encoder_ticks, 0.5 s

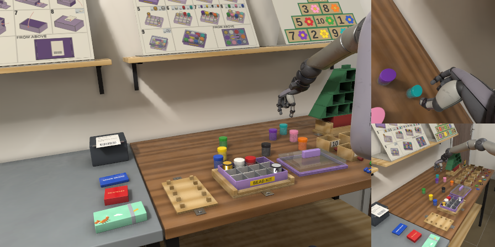R joints 106 42 20 44 -15 -30 -29, 632 -448 87, 0 0 -100, 100 -8 0, 24, tips 12 14 104, 13 65 105, 6 37 62, -8 34 55. Torso joints 765. Base. Camera -98 452 367, 83 -50 -26, -53 -84 -7
3256,2526,2274,2548,1875,1712,1721,24,12,14,104,13,65,105,6,37,62,-8,34,55,765,0,0,2048

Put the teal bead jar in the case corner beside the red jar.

3252,2527,2277,2543,1876,1710,1718,24,12,14,104,13,65,105,6,37,62,-8,34,55,765,1,1,2049
